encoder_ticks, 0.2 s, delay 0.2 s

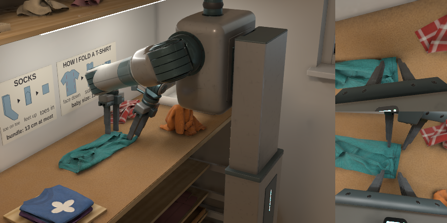R joints 50 45 -89 129 -152 78 88, 482 -156 27, 39 13 -91, 2 -99 -13, 49. L joints 67 -16 -90 46 -111 88 65, 602 -161 23, -5 14 -99, 0 -99 -14, 49. Torso joints 796. Base. Camera -591 1394 892, 47 -80 -37, -86 -50 -1
2618,2560,1040,3516,321,2933,3050,49,2811,1865,1023,2573,782,3045,2784,49,796,0,0,2048

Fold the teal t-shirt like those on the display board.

2613,2556,1039,3504,316,2926,3048,49,2805,1864,1020,2568,779,3038,2782,49,796,0,0,2048
